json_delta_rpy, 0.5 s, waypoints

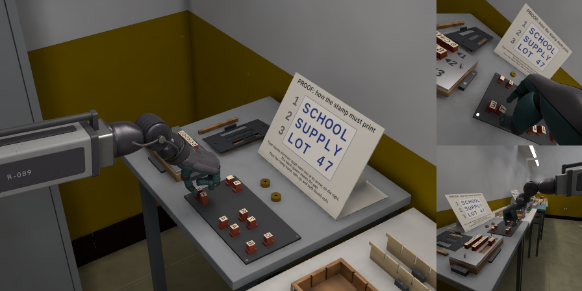R 652 66 51, 0 1 -100, 100 -4 0, 11, tips 15 26 122, 15 68 123, 6 36 87, -9 31 78, -18 33 70. Base. Camera 237 -1026 963, 32 76 -56, 91 -41 -4

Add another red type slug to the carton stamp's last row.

{"arm": {"position": {"x": 0.3, "y": 1.5, "z": -20.9}, "grip": 0.09, "thumb": {"thumb_x": 0.1, "thumb_y": 3.4, "thumb_z": 0.0}, "index": {"index_x": 0.2, "index_y": -1.8, "index_z": -0.2}, "middle": {"middle_x": 0.0, "middle_y": 0.9, "middle_z": -0.2}, "ring": {"ring_x": 0.0, "ring_y": -0.2, "ring_z": -0.5}, "little": {"little_x": 0.1, "little_y": -0.2, "little_z": 0.7}}}
